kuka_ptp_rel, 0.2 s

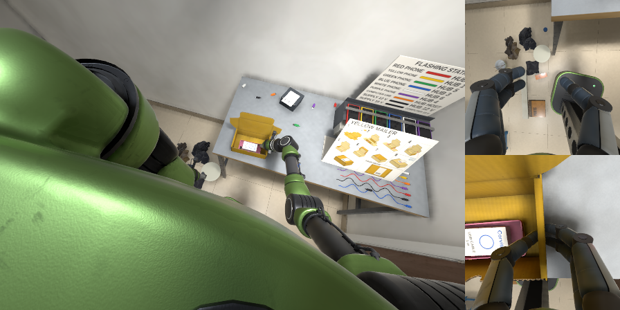R joints -23 18 52 46 -58 69, 549 48 867, 28 9 -96, 29 -96 0, 3, tips 0 -11 145, 12 10 146, -12 9 146. L joints 79 -38 117 27 -105 10, 196 321 944, 35 18 -92, 13 -98 -15, 55, tips 0 37 146, 12 -35 147, -12 -35 147. Torso joints 835. Base. Head 30 69. Camera 81 28 1815, 31 18 -93, 50 -86 0

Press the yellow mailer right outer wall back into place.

R: PTP_REL {A1 -0.01, A2 0.07, A3 -0.14, A4 0.02, A5 0.04, A6 -0.04}
R: GRIP(0.0)
R: SET_thumb({thumb_x 0.0, thumb_y -22.1, thumb_z 11.0})
R: SET_index({index_x 0.0, index_y 19.0, index_z 9.0})
R: SET_middle({middle_x 0.0, middle_y 17.0, middle_z 8.0})
L: PTP_REL {A1 -10.30, A2 5.75, A3 -1.97, A4 2.45, A5 0.76, A6 6.29}
L: GRIP(55.1)
